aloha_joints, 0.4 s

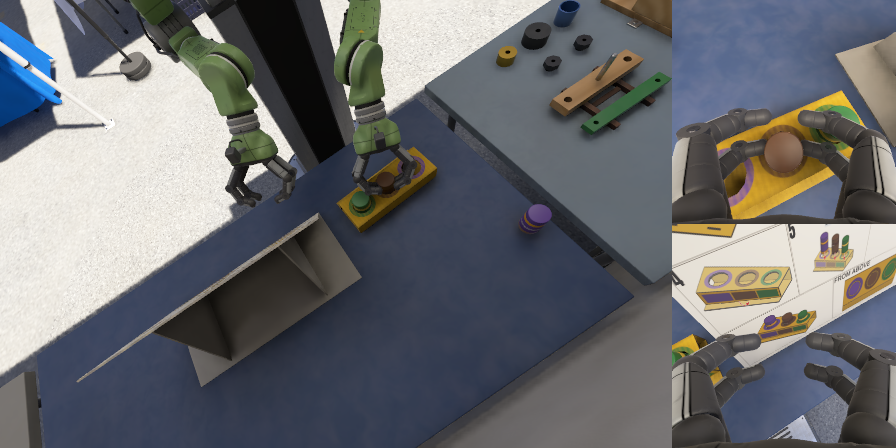R joints -11 -67 54 119 -1 -85 154, 371 -247 119, 59 -31 -74, -46 -89 0, 42, tips 18 -29 131, 18 29 130, -18 29 131, -18 -29 131. L joints -34 -41 59 84 10 -72 125, 472 -18 61, 63 -24 -74, -35 -94 0, 24, tips 18 20 130, 18 -20 130, -18 -24 131, -18 24 131. Torso joints 651. Base. Camera 755 -153 655, -43 0 -90, 49 84 -23
[-0.589, -0.712, 1.021, 1.468, 0.173, -1.252, 2.176, 0.19, 0.018, 0.020, 0.130, 0.018, -0.020, 0.130, -0.018, -0.024, 0.131, -0.018, 0.024, 0.131, -0.192, -1.177, 0.941, 2.072, -0.021, -1.489, 2.689, 0.33, 0.018, -0.029, 0.131, 0.018, 0.029, 0.130, -0.018, 0.029, 0.131, -0.018, -0.029, 0.131, 0.651, 0.000, 0.000, 0.000]

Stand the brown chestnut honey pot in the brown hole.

[-0.588, -0.713, 1.020, 1.467, 0.174, -1.251, 2.175, 0.33, 0.018, 0.031, 0.132, 0.018, -0.031, 0.132, -0.018, -0.013, 0.124, -0.018, 0.013, 0.125, -0.192, -1.177, 0.941, 2.072, -0.021, -1.489, 2.689, 0.33, 0.019, -0.030, 0.131, 0.018, 0.029, 0.130, -0.018, 0.029, 0.131, -0.018, -0.029, 0.131, 0.651, 0.000, 0.000, 0.000]
